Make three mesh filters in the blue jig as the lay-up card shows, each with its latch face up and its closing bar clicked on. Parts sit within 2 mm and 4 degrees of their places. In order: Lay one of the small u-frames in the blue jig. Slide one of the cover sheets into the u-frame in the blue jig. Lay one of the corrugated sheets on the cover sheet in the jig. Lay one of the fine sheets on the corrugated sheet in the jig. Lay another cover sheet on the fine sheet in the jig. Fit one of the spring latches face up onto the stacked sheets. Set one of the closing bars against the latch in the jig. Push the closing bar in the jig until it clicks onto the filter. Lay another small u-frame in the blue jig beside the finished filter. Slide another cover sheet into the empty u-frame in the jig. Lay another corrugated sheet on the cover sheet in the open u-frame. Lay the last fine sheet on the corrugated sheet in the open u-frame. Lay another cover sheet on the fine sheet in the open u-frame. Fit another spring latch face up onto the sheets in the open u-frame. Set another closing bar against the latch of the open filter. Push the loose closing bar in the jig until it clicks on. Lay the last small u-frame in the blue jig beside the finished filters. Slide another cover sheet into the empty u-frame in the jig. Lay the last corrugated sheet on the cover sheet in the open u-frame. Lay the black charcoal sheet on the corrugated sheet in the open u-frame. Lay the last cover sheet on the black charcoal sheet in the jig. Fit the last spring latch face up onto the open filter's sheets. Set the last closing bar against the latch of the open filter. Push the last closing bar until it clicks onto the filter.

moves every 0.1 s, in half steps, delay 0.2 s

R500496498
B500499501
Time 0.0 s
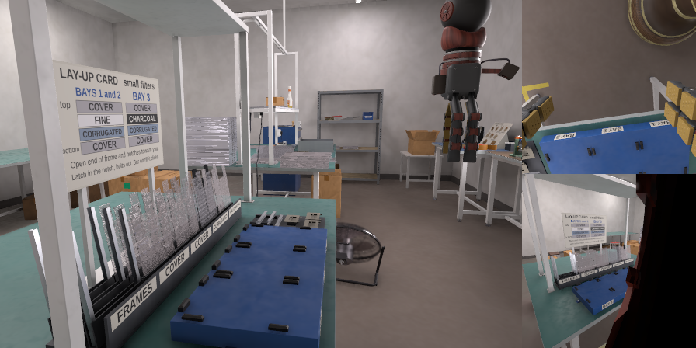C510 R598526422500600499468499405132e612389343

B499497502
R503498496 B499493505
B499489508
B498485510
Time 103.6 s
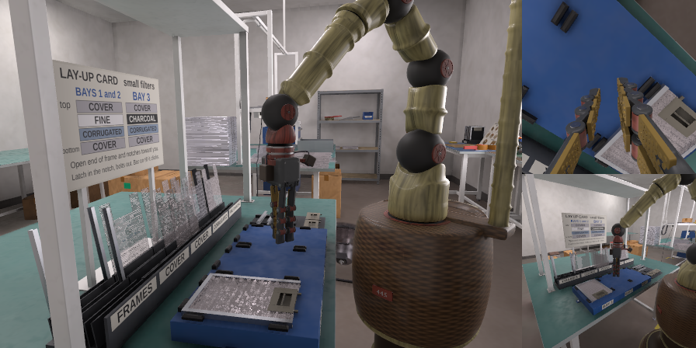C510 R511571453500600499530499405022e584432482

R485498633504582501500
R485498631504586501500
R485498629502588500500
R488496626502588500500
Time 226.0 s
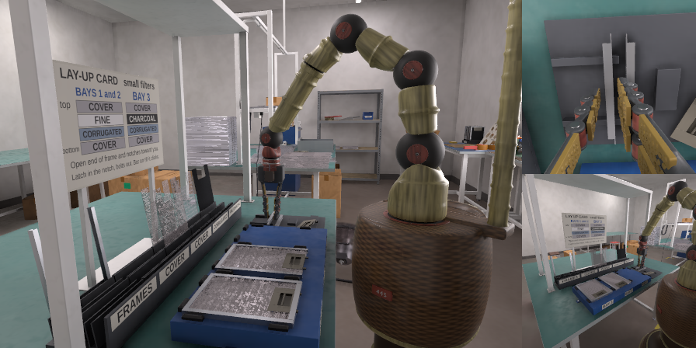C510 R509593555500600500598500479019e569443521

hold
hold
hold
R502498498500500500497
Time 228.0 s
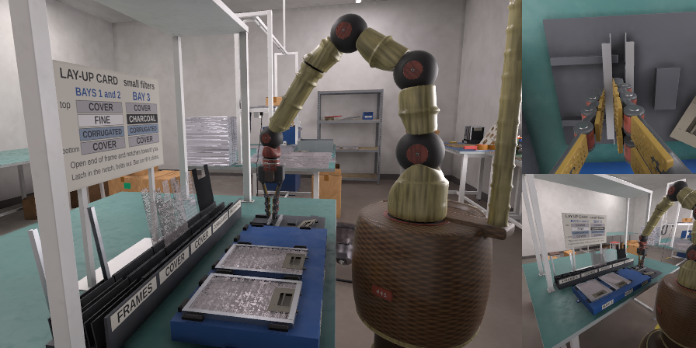C510 R509592554500600500598500479009e569443520

R509430469
R518450432
R528478393
R531494373
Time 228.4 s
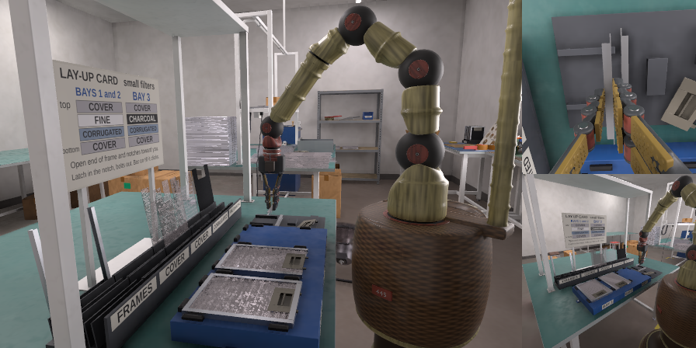C510 R511580547500600500598500478009e578436513

R531498369
R534498367
R534498367
R532498367
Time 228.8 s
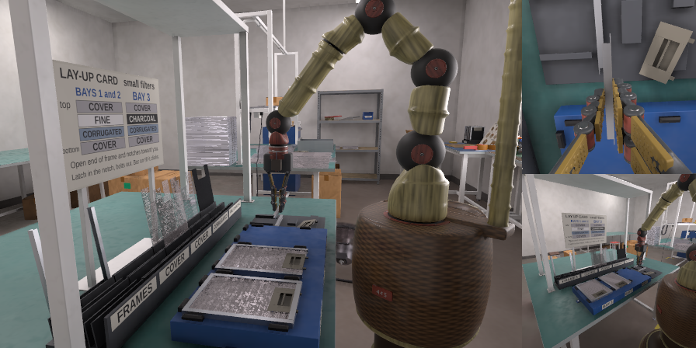C510 R517579520500600501598500478009e586433501

R532498367
R532498367
R534500367
R533500369
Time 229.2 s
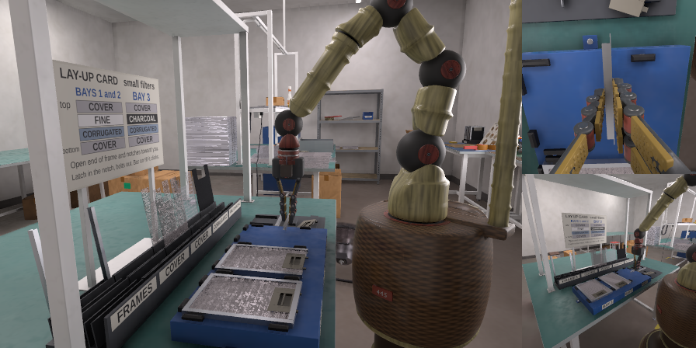C510 R522579495500600502598501478009e592431493

R531502373
R527506385
R525512399
R521514410
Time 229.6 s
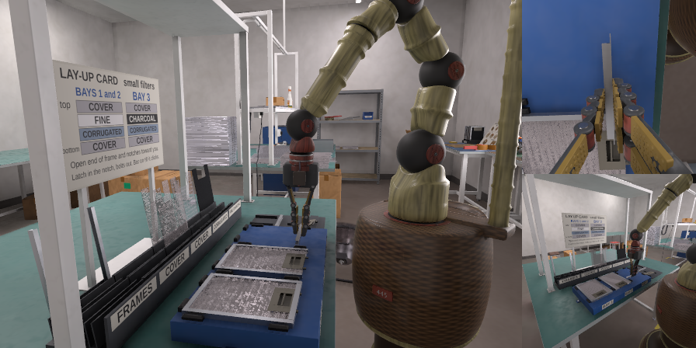C510 R528580469499600502598501479009e593431486

R520516420
R517514438
R510510457
R505504479
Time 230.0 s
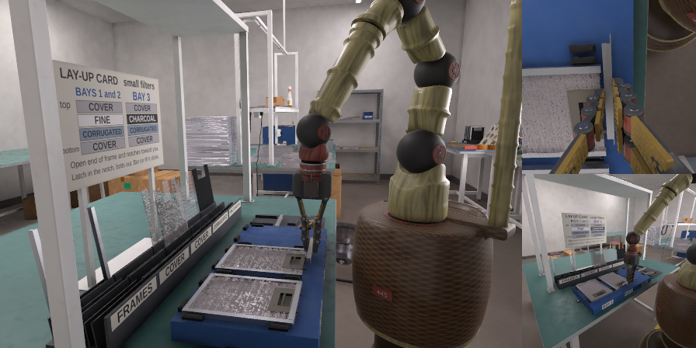C510 R532583450500600502598501479009e590433480

hold
hold
R500498502498500500500
R500498502
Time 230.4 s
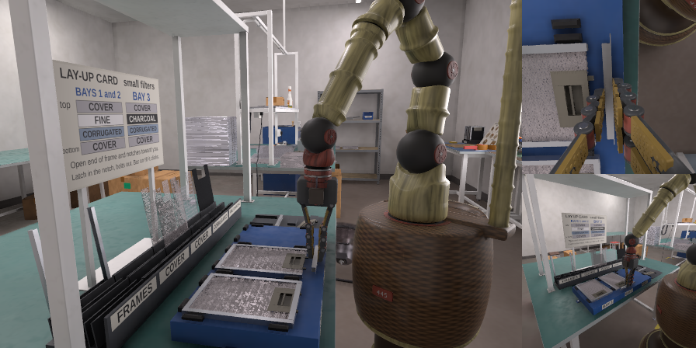C510 R533585446500600501598501478009e590433479

hold
hold
hold
R500496502
R499496504
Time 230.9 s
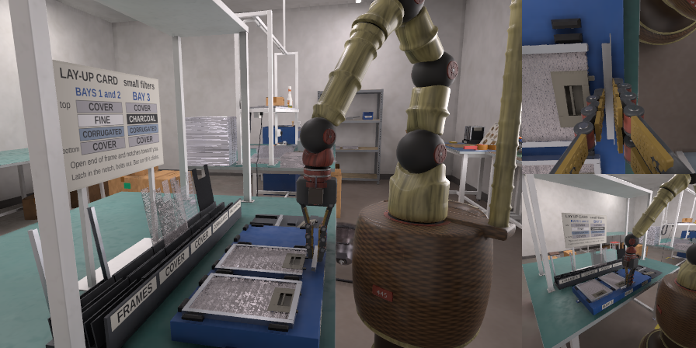C510 R533585446500600500598500478009e590433479

hold
hold
hold
R499502492
R496508485
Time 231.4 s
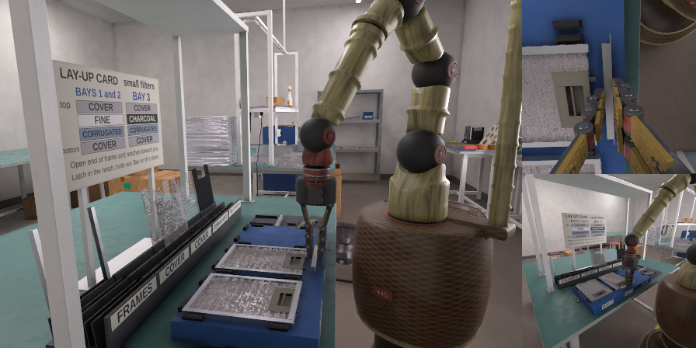C510 R533585446500600500598500478009e590433479

R496508487
R497506493
R500506500
R502506502
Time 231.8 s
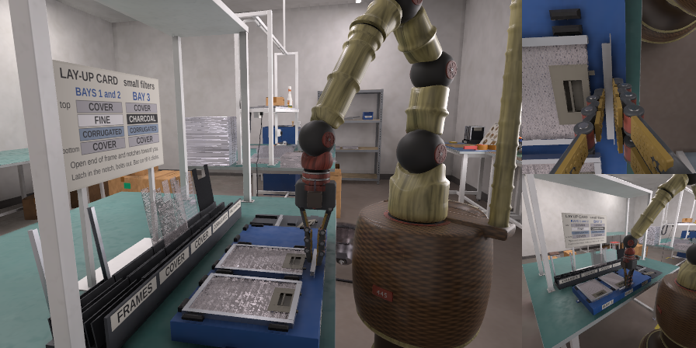C510 R532587444500600501598500478009e587434477

hold
hold
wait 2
R500500502498500500506
hold
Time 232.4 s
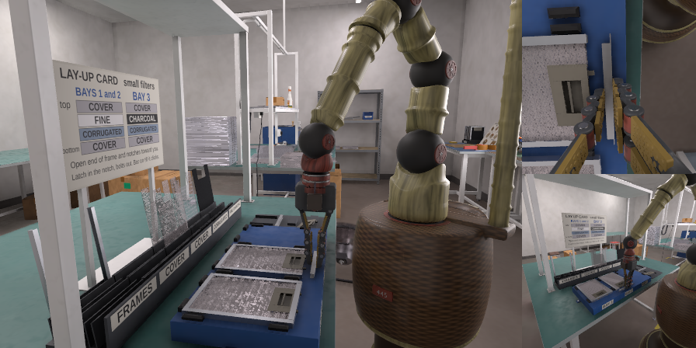C510 R532587444500600501598500479009e587435477

hold
R502500502500500500500
hold
hold
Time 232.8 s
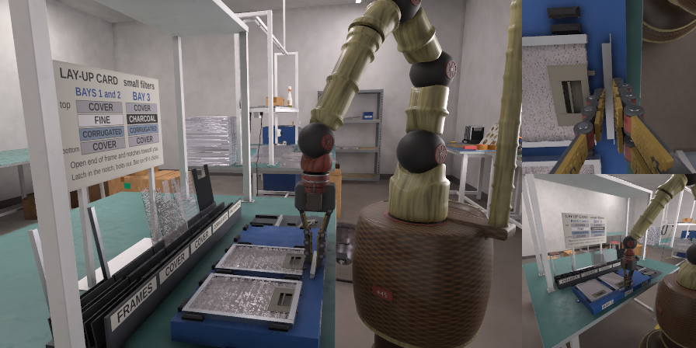C510 R532588444500600500598500478014e586435477

hold
hold
R504482501
R508470499
R525474496
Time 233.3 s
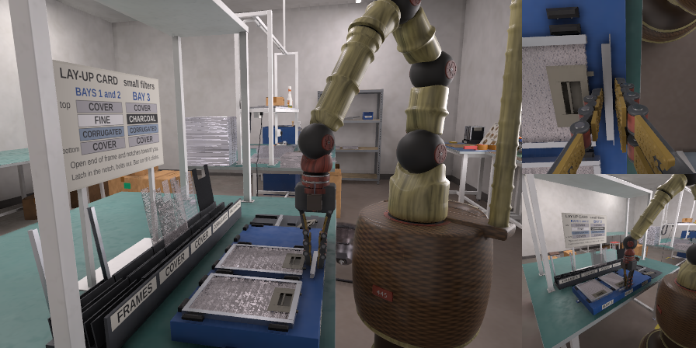C510 R532586444500600500598500478016e587434477

R539492494500500500484
R529512494
R510524497
R492520501
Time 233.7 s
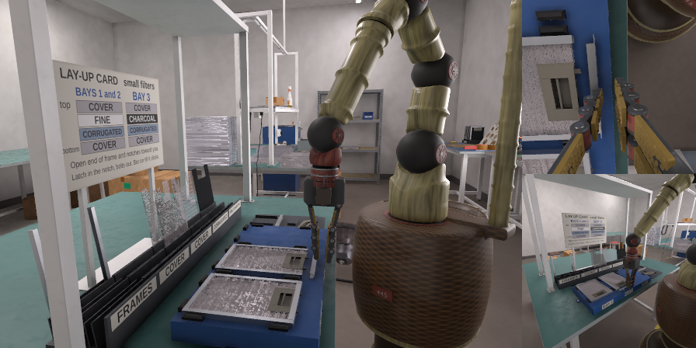C510 R538586442500600500598500478016e592433478

R481508505
R479498507
R480498509
R483498508
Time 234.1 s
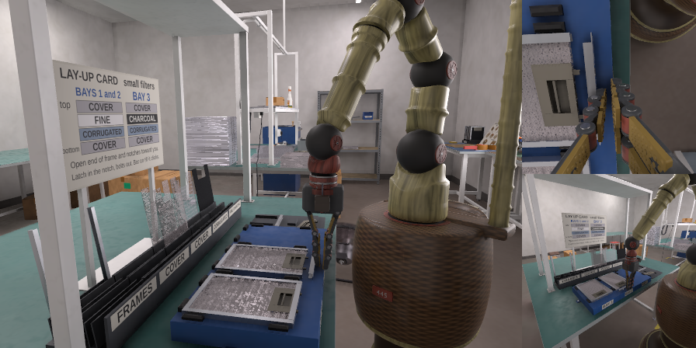C510 R535588443500600500598500478000e588434477

R483498504
R485496504
R487496504
R489498504
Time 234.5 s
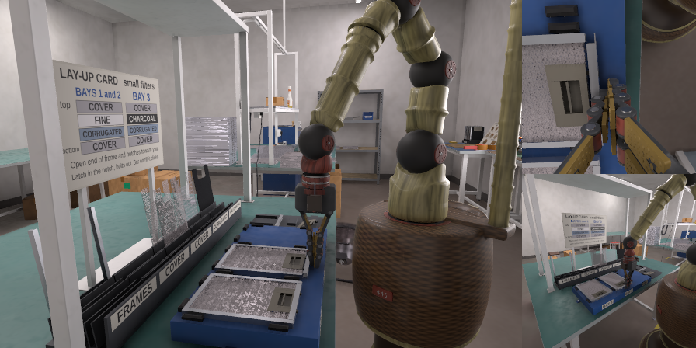C510 R531588443500600500598500478000e586435476

R489498504
R487498504
R485496504
hold
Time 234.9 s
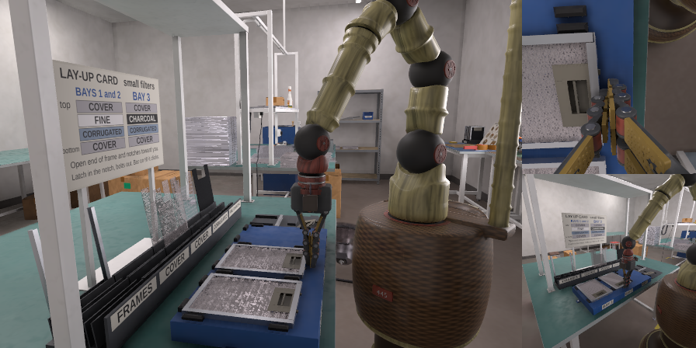C510 R530588444501600500598499478000e584435476

R488496502
R488496502
hold
R490496503
R502496500
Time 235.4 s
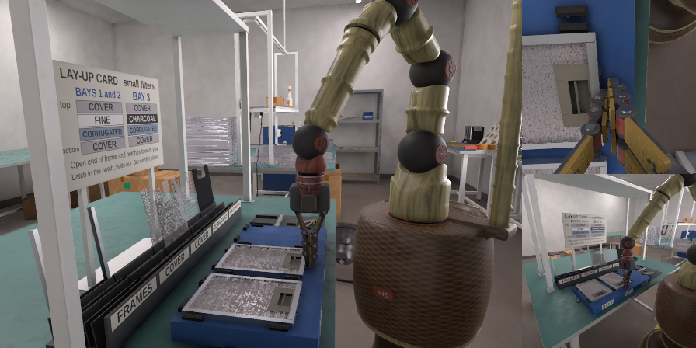C510 R530588444502600500598498479000e583436476

R514494498499500504540
R527484498500500502540
R530474504500500500540
R517474519500500500540
R501484533500500500540
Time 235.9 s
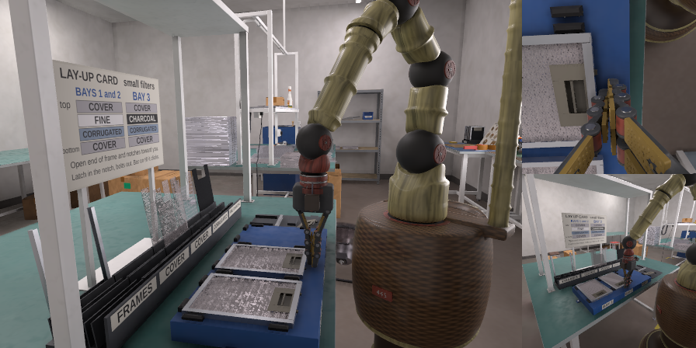C510 R533587444500600500598500478000e589434478

R489492547500500500540
R486496553500500500535
R491500549
R500504538e501504510
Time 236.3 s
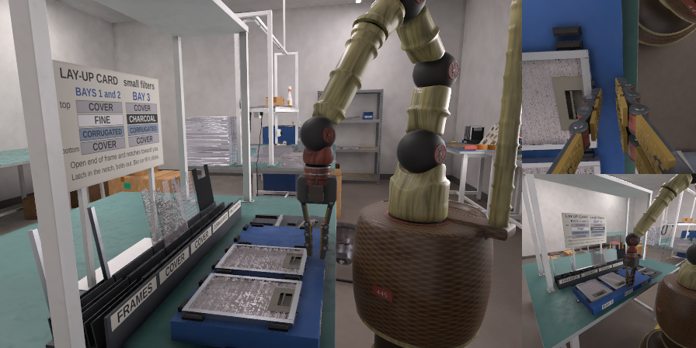C510 R532584452500600500598500478031e591432482

R503506523e497506504
R503506508e494506497
R500504500e493504495
Re494502497
